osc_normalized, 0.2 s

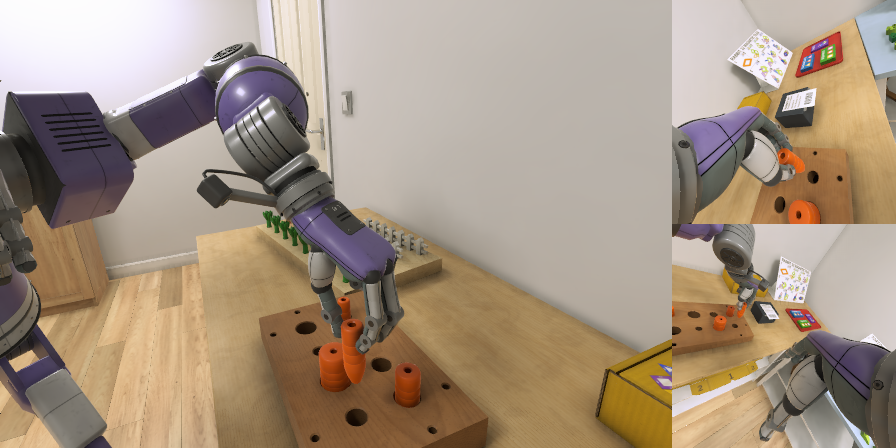R 355 16 282, 0 0 -100, 100 0 0, 96, tips 15 -12 123, 21 106 124, 4 106 125, -13 107 122. L 610 212 161, 0 0 -100, -100 -1 0, 17, tips 15 -30 124, 24 -63 125, 7 -61 125, -10 -43 56. Base. Camera 781 -59 391, -53 78 -32, 84 55 -5

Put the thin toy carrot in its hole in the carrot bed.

[0.000, 0.000, 0.000, 0.000, 0.000, 0.000, -1.00, 0.000, 0.000, 0.000, 0.000, 0.000, 0.000, 0.000, 0.000, 0.000, 0.000, 0.000, 0.000, 0.002, 0.004, -0.104, -0.013, 0.022, 0.000, 0.96, 0.000, 0.000, 0.000, 0.000, 0.000, 0.000, 0.000, 0.000, 0.000, 0.000, 0.000, 0.000, 0.000, 0.000, 0.000]
